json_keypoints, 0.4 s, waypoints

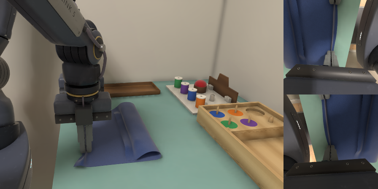R 314 -28 13, 0 0 -100, 100 -2 0, 2. L 315 116 13, 0 0 -100, -100 3 0, 2. Base. Camera 306 -489 323, 26 89 -37, 97 -26 4
{"right": {"points": [314.0, -28.7, 133.0, 303.2, -27.9, 13.0, 325.2, -28.4, 13.1]}, "left": {"points": [315.5, 115.7, 133.1, 304.4, 115.9, 13.1, 326.4, 115.3, 13.1]}, "base": [0.0, 0.0, 0.000]}

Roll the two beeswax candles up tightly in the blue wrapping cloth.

{"right": {"points": [317.9, -29.6, 129.0, 306.6, -28.9, 9.0, 329.5, -29.5, 9.0]}, "left": {"points": [318.6, 117.3, 131.1, 306.4, 117.4, 11.2, 329.3, 116.7, 11.0]}, "base": [0.0, 0.1, 0.000]}
